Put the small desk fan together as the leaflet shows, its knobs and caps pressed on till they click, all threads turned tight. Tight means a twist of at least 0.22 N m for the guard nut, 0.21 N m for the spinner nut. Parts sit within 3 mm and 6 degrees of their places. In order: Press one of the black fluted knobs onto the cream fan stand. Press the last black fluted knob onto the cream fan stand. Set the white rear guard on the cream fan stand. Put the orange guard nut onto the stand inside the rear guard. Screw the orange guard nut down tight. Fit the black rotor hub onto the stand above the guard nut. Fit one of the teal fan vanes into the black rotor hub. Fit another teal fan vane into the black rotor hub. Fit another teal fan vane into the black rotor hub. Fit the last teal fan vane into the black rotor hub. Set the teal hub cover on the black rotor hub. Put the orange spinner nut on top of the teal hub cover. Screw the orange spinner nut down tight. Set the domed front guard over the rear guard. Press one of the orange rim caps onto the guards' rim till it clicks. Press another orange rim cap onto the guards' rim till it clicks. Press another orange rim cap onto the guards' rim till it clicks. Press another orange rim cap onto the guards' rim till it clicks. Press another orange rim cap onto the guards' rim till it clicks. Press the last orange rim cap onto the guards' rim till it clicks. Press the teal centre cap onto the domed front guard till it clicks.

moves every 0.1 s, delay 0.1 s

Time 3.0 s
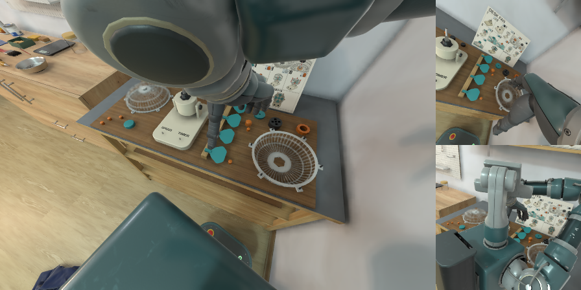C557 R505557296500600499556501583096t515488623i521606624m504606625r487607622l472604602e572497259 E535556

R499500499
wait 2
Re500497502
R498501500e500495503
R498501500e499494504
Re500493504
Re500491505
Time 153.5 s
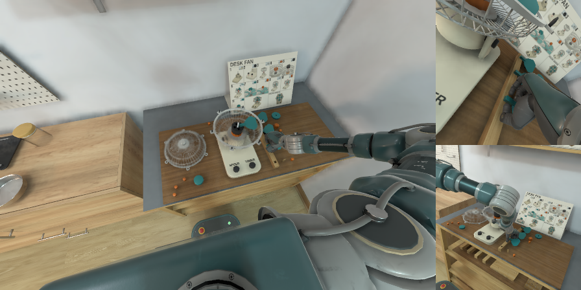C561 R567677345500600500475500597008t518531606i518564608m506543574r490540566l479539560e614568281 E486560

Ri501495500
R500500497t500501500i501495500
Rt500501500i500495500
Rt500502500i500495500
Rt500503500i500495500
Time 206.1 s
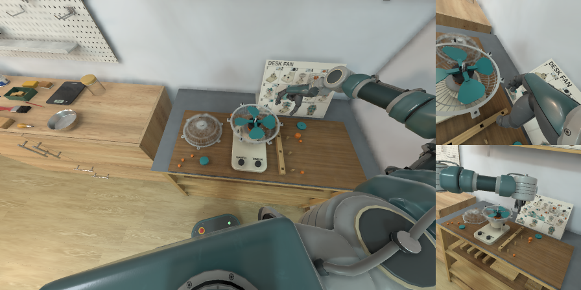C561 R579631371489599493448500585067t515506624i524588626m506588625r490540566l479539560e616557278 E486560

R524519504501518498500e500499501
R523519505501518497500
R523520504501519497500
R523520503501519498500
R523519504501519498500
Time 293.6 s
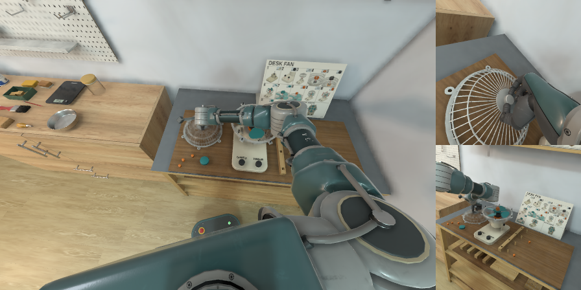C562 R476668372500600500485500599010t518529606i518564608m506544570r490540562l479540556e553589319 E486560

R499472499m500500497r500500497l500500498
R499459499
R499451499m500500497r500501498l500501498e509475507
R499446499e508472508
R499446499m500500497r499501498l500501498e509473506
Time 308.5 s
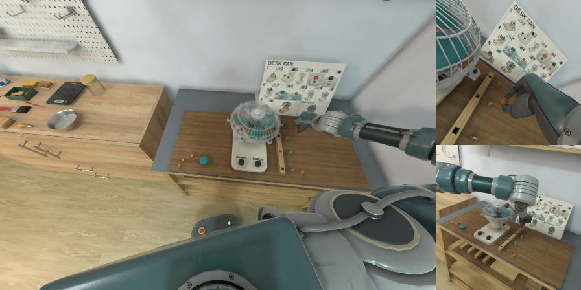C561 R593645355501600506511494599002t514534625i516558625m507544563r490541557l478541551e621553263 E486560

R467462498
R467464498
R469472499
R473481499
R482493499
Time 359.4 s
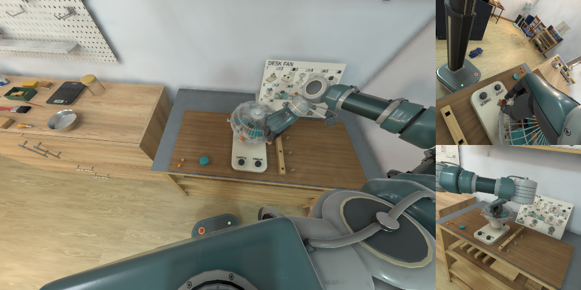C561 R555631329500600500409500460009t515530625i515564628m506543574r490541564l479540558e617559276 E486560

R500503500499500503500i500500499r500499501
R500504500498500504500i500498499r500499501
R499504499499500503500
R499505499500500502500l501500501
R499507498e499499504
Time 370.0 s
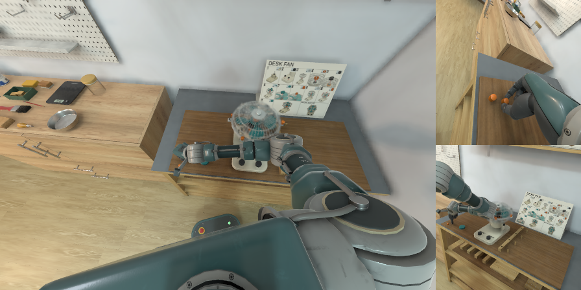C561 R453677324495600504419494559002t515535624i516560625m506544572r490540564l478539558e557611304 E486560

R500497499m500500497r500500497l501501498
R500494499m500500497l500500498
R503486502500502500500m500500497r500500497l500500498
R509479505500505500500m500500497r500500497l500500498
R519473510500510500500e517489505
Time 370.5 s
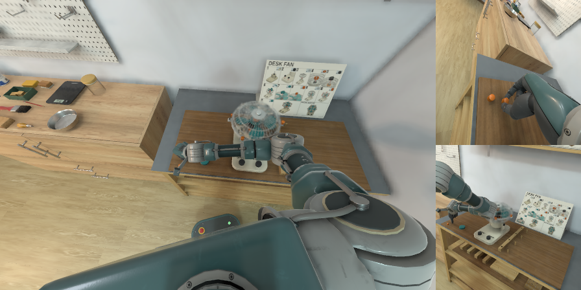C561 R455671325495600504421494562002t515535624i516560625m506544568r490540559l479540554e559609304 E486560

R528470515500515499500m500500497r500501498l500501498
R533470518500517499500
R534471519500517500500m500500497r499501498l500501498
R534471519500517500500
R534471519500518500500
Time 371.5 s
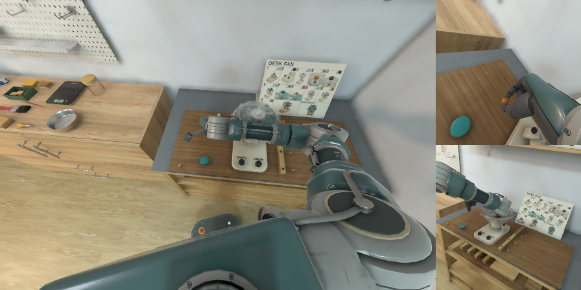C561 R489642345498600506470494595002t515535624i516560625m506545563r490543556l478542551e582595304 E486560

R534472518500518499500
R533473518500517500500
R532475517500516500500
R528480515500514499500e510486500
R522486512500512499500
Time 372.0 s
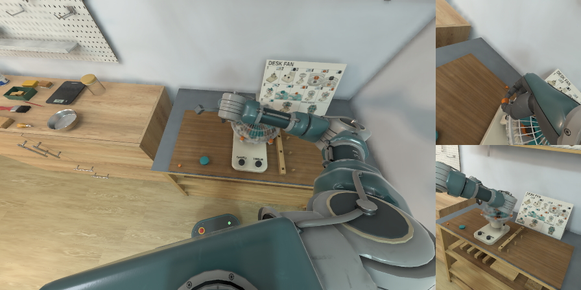C561 R508628355500600506500494600002t515535624i516560625m506545563r490543556l478542551e588588303 E486560

R514494508500508499500
R507502503501504500500
R503505500501502500500
R500504499
R499503499
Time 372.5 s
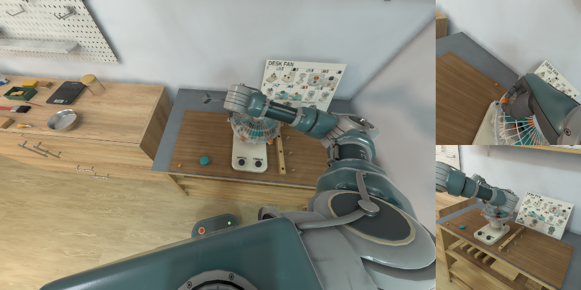C561 R513627359501600506511494599002t515535624i516560625m506545563r490543556l478542551e589588303 E486560

R499503499
R499502498
R499501498
hold
R499500499
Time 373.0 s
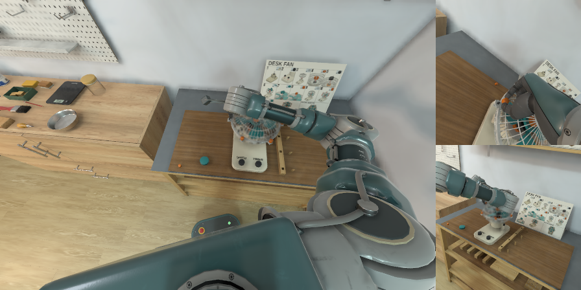C561 R513629359501600506511494599002t515535624i516560625m506545563r490543556l478542551e589588302 E486560

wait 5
R499499498
hold
hold
R499499499
hold
hold
R497503499
R495506499
R496508499
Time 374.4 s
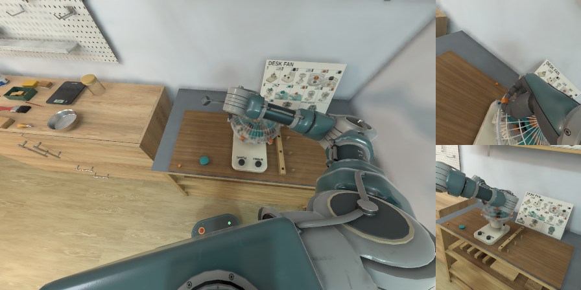C561 R512630359501600506511494599002t515535624i516560625m506545563r490543556l478542551e588589303 E486560

R498508499
R500508498
R500507498
hold
hold
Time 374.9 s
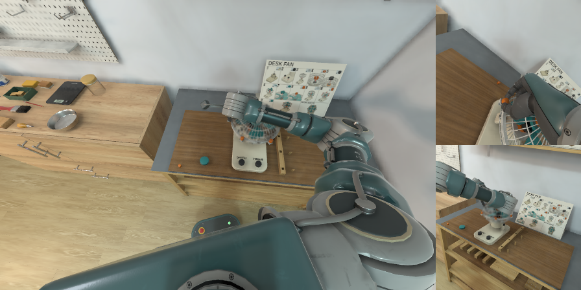C561 R512634359501600506511494599002t515535624i516560625m506545563r490543556l478542551e588591302 E486560

hold
hold
hold
R499500499t501506498i501494498
R499501499t500499500i500499500
Ri500501500
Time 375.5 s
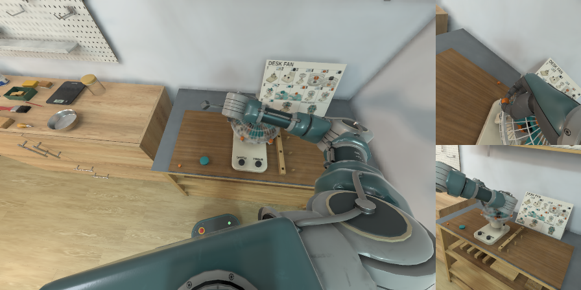C561 R512634359501600506511494599003t515534624i516560625m506545563r490543556l478542551e588591302 E486560

Rt500499500i500502500
R499496499499500500500t500498500i500502500
R499492499t500497500i500503500
R499491499498500500500
R499493499497500500500t500497500i499501500m500500502r500499502l500499501
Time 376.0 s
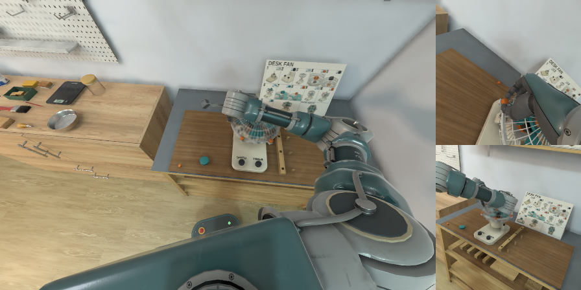C561 R512632359501600505511495599008t515531624i516563625m506545563r490543556l478542551e588590303 E486560

R498494500496500500500m500499507r500498506l501498505
R498496500497500500500m500499505r500499505l500498504
R499497500i500501500m500499508r500499503l501498506
Ri501500500r500498503
R500499498500500500500i501500500m500500505r500498504l501499504
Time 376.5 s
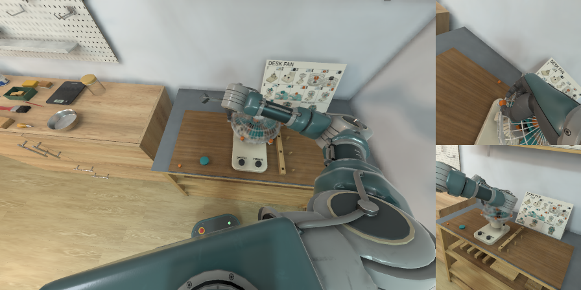C561 R512630359501600500511500599010t515529624i515565625m506543570r490541561l478539556e587589304 E486560

Ri500499500r500499503
Rt500502500i499497500m500500502r500501503
Rt500505500i500495500
Ri500495500
Rt500504500i501494500
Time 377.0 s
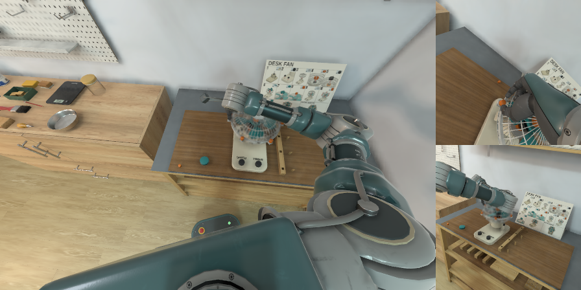C561 R512630359500600500511500599006t515532624i515562626m506543574r490540566l479539559e587589304 E486560

R499499499t500504500i500495500
Rt500504500i501494500
Rt500504500i501494500
Rt500504500i501494500
R499500499t500504500
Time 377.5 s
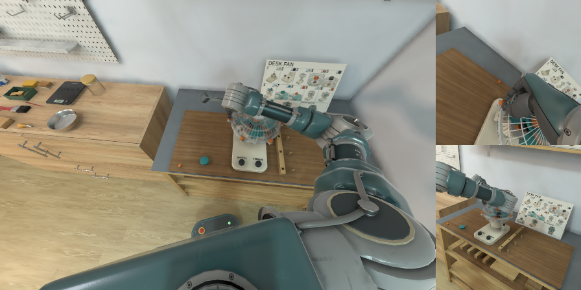C561 R512630359500600500511500599000t515538624i517554626m506543574r490540566l479539559e587589304 E486560

R499503499t500504500
R499506498t500502499i500497499
R499507498t500505498i500495498m500500498r500500498l500501499
R499507498t501508497i501493497m500500497r500500497l500501498
R500507498t501513496i502488495m500500497l500500497
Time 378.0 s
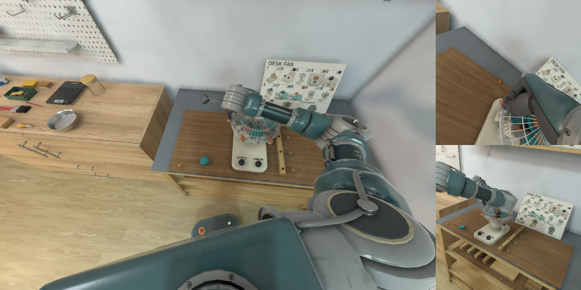C561 R512632360500600501511499599000t515538625i517549625m506543573r490540565l479539559e587590303 E486560

R500506498t501510497i502492497m500500497r500500497l500500497
Rr500501498
Rm500500498
hold
hold
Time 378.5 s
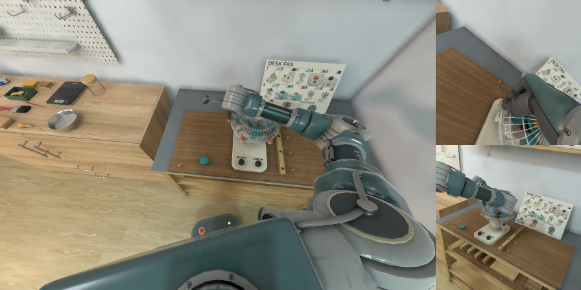C561 R512632360500600501511499599000t515538625i518548624m506543570r490541561l478539555e587590304 E486560

R499501497t500508497i500496498l501500501
R499496497t500501499i499504501m500500502r500500502l501500502
R499496498t500494500i498514502m500500504r500499503l501499502
R499497498t500491500i497518501m500500505r500498503l500500502
Rr500499503l500500502
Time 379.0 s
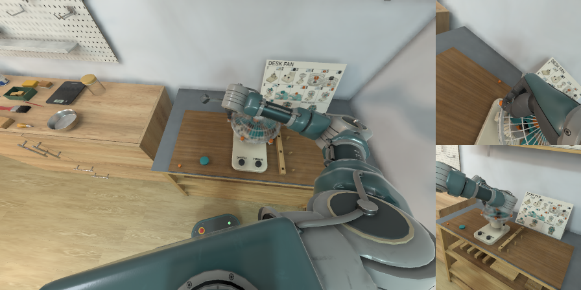C561 R512631359500600500511500599001t515534624i517557627m506543573r490540564l479539558e587589303 E486560

Ri499508498
R499501499501500500500i499503499
R499503498503500500500l500500501e503498499
R500504498504500500500
R500504498504500499500
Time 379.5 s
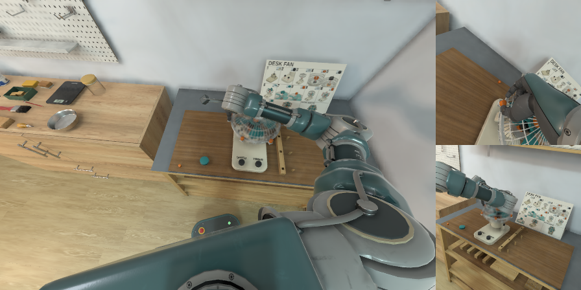C561 R512632359500600503511497599010t515529624i515564625m506543574r490540566l479539559e588589303 E486560

R500506498
R499507498501500500500
R499505499
R500502499
hold
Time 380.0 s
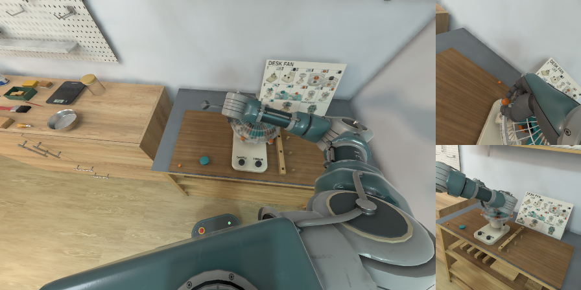C561 R512634359501600506511494599011t515528625i515564625m506543574r490540566l479539560e588590302 E486560

hold
Rt500503500i500498500
Rt500506500i501496500
Ri501496500
Rt500505500i501496500
Rt500500499i500496500
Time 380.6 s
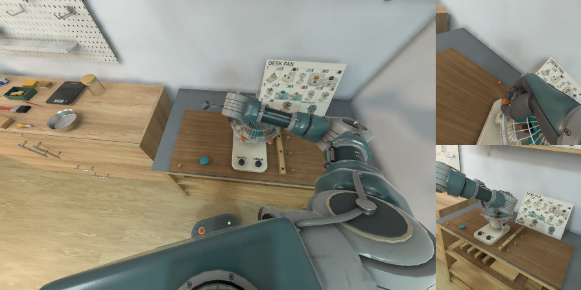C561 R512634359501600506511494599004t515533625i516561625m506543574r490540566l479539560e588590302 E486560

Ri500496500
Rt500506499i500497499
Rt501513497i501492497m500500497r500500498l500500498
Rt501519495i502487495r500500497l501500497
Rt502518494i502486495m500500497
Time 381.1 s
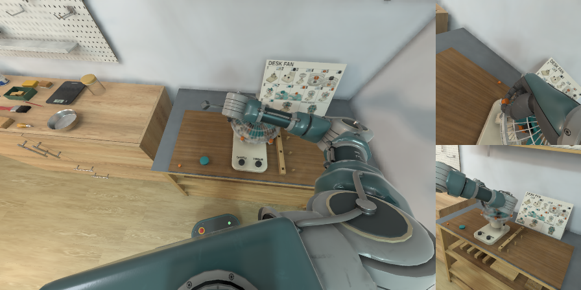C561 R512634359501600506511494599002t515534625i516559625m506544572r490540565l479539558e588590302 E486560

R499499499m500500497r500500497l501501497
R499497499t502514495i502488495m500500497r500500497
R500495499t501509497i501492497m500500497l500500498
R500495499t501508498i501493498m500500497r500500497l500500498
R499495499t501511497i501491497m500500497l500500498
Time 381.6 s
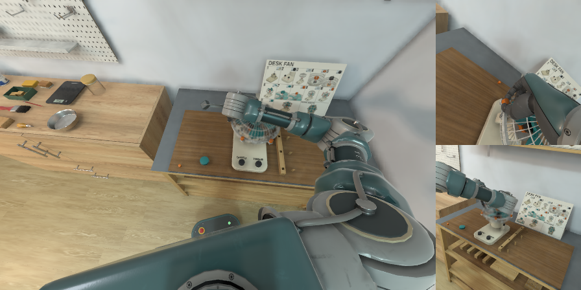C562 R512634359501600505511495599003t515534624i516559625m507544568r491540561l479540555e588590302 E486560

Rt501513497i502490497m500500497r500500497l500501498
Rt501515495i502488496m500500497r499501498l500501498
R499497499t501516494i502487495m500500497
Rt501517494i502485495r500501499
Rt502517494m500501498r500501499l500501499
hold
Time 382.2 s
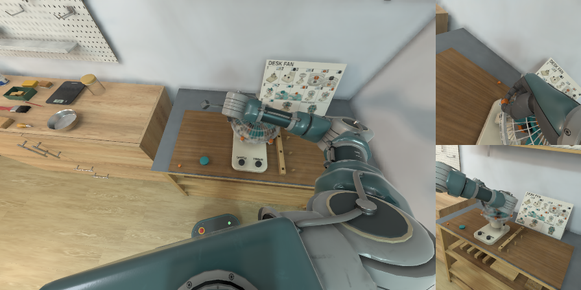C562 R512634359501600506511494599003t515534625i516558625m507545563r490541557l478541551e588590302 E486560

Rt501513496i502489496
Rt500504499i500496499m500500501
Rt500499500i500501500m500499501r500499501l500499501
Rt500499500i500502500
Rt500499500i500502500
Rt500498500i499503500
Rt500495500i499506500m500500502r500500501l501500501
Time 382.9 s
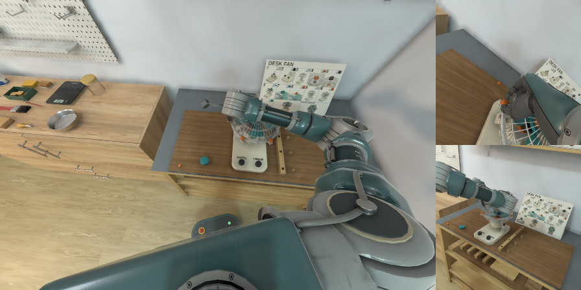C561 R512633359501600506511494599006t515531625i516561626m507544564r490540558l478541552e588590303 E486560

Rt500493500i499507500m500500504r500500503l500500503
Rt501495500r500499504l500499503
Ri500503500m500498505
Rm500498504r500501504l500500502
Rm500499504r500501504l501500502
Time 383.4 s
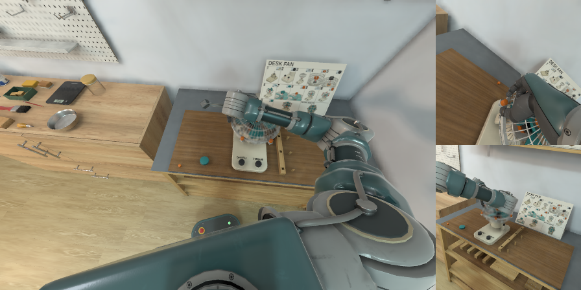C561 R512633359501600506511494599015t515525625i515568626m507542570r490539562l478540556e588590302 E486560

hold
Rm499500502r500500502l500500502
Rm499501502l500500502
hold
R499498499
R499497499m500501501l500499501
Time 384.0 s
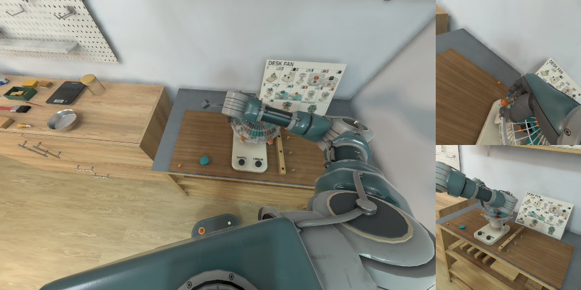C561 R512633359501600506511494599016t515525625i515569626m506543573r490540566l478540559e588590302 E486560

R499494499
R499491498
R498489497
R491492493500499500500l501500500
R482497488501498500500
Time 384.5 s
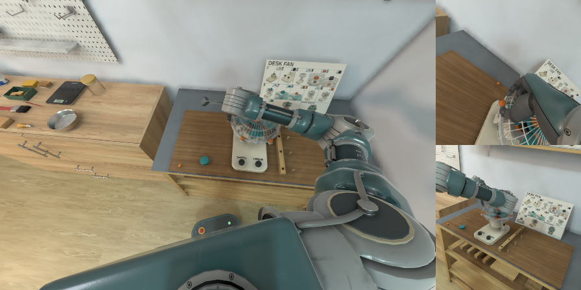C561 R511629358501600506510494599016t515525625i515569626m506543574r490540566l478539560e587589303 E486560

R471509481501496499500
R463519475500495499500
R459525472500495500500e474519505
R459526471500495500500e473519504
R460526472500495500500e471520502
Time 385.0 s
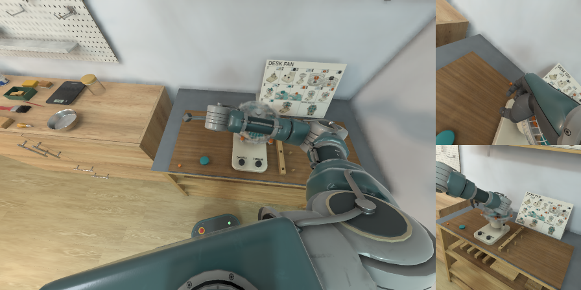C561 R490640344501600506501494600016t515525625i515569626m506543574r490540566l479539560e575598306 E486560

R460527472500495500500e470521499
R460527471500495500500e469521498
R460526471500495500500e468520497
R460526472500495500500e467519495
R460526473500496500500e466518493
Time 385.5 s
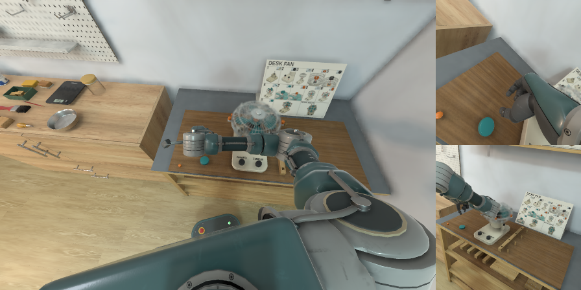C561 R471653331500600506493494600016t515525625i515569626m506543574r490540566l479539560e557609305 E486560

R461526472500496500500e466517492
R462525473500495500500e467515491
R466522477500495500500e472512491
R472518481500496501500e476509491
R481512486e483506493
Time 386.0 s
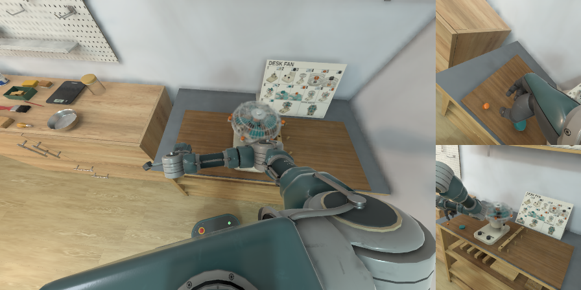C561 R453666319500600506486494599016t515525625i515569626m506543574r490540566l479539560e541617300 E486560

R488508490500499500500
R493504495501499500500
hold
hold
hold
hold
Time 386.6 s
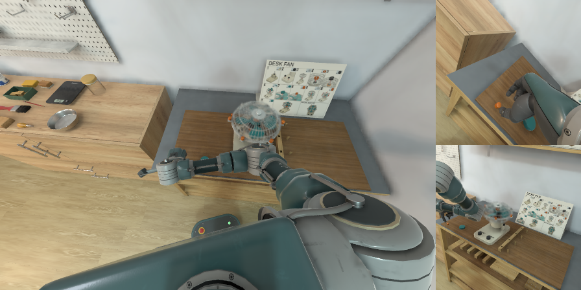C561 R450668316499600506484494599016t515525625i515569626m506543574r490540566l479539560e538618299 E486560

hold
R500507498
R501516498
R500519498
R500517498
R499513499
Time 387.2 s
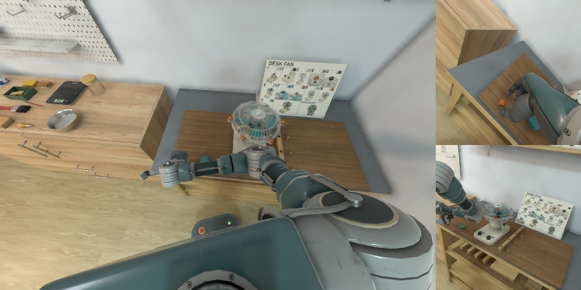C561 R450675316500600506484494599016t515525625i515569626m506543574r490540566l479539560e538620296 E486560

R500509499
R499505499
hold
Rt500500499
R500503499500500500500
hold
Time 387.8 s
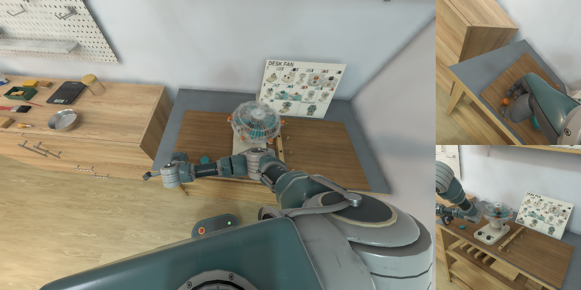C561 R450677316499600506484494599016t514525624i515569626m506543574r490540566l479539560e538620296 E486560

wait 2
R500500499t501503501i500494500
R500499499
Rt500503501i500494500
Rt500506500i500493500
Rt500506500i501494500
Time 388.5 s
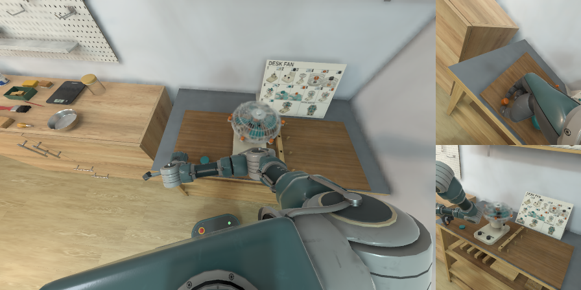C561 R450677316499600506484494599010t515528625i515562626m506544574r490540566l479539560e538620296 E486560

Rt500506500i501493500
Rt500506500i501493500
Rt501505498i501495498
Rt501509497i501491496m500500498r500500498l500500498
Rt501514495i502487494m500500497r500500497
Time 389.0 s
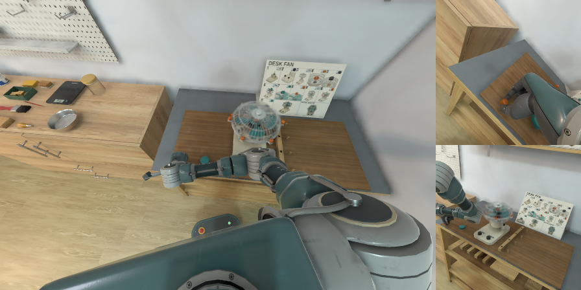C561 R450677316499600506484494599004t515531625i516557626m506544574r490540566l479539559e538621296 E486560

Rt502512496i502489496m500500497l501500497
R499499499t501508498i501494498m500500497r500500497
R499497499t501506498i501495498m500500497r500500497l501500497e499497504
R500493500m500500497
R505486502500499500500m500500497r500501498
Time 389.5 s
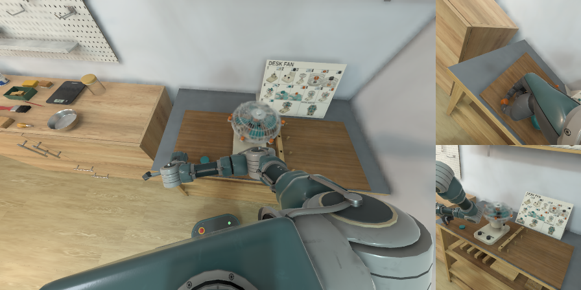C561 R450676316499600506484494599004t515532624i516557625m506544569r491540561l479539555e538620297 E486560

R512478506500498500500m500500497l500501499
R523471513500496500500
R533468519500493500500r499501499e540479518
R538468522500492500500l500501499e547473518
R540468523499492500500t502508498i501493498m500500499r499501498
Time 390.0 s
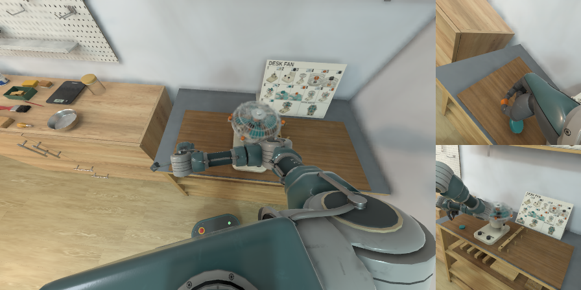C561 R464661324498600506475494597004t515532624i516557625m506544566r490541559l479540554e555611304 E486560

R540468523499492499500t502507498i501494498m500501498l500501498
R539469523500492499500t502506499m500500499l500500499
R539469523500492500500e547465502
R540469523500492500500t501506499m500500501l500500501
R540468523500492500500m500500501r500500501
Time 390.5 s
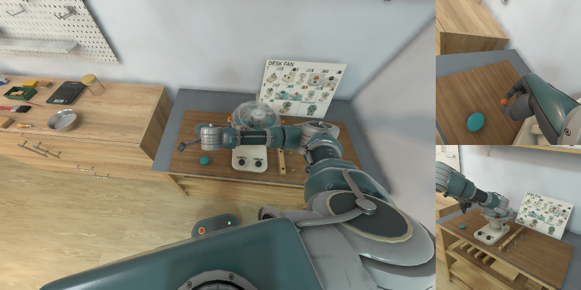C561 R485644337498600506461494592004t515531624i516557625m506544565r490542558l478541553e580594306 E486560

R540468523499492500500
R539469523499492500500
R539469523500492500500
R540469523500492500500
R541470524500491500500
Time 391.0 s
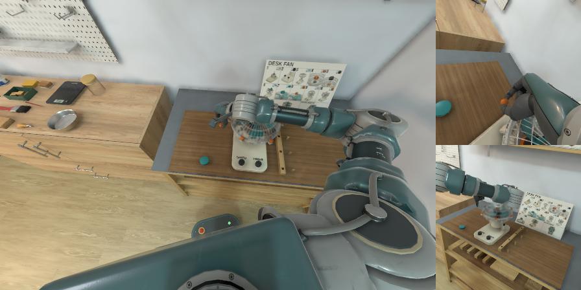C561 R506628350497600505447494585004t515531625i516557625m506544566r490542559l478541553e599576298 E486560

R542473525500491501500
R544478525500491500500t501508498
R546485526500491500500t501509497i501493498m500500499r500500499l501500499
R547491526500491500500t501510497i501492497m500500498r500501498e512486486
R548496527500490500500t501511497i501490497l500500498e507490492
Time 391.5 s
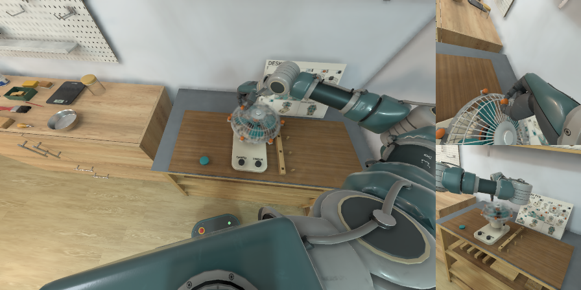C561 R530618365496600504433494574003t515532624i516557625m506544565r490542558l478541553e609565289 E486560

R547500527500490500500t501512497i501488496m500501498r500501498
R546506526500490500500t501513497i502487496
R544511524500490499500l500501499
R538515520500492499500t502513496m500500499
R530515516501494500500
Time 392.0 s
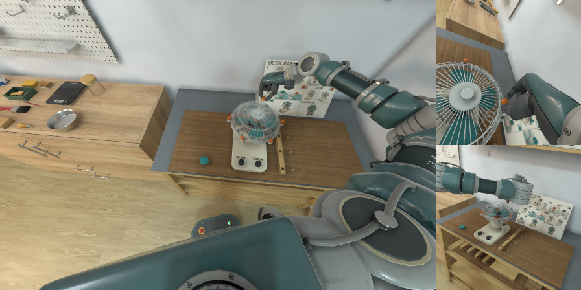C561 R554622380495600503422494562003t515532625i516556626m506545563r490543556l478542551e608566290 E486560

R518514509501496499500
R509510504501498499500
R502507501t502511497i502489496
R500505499t501507498i501493497
R499503499t501505498i501495498m500499501r500500501l501499501
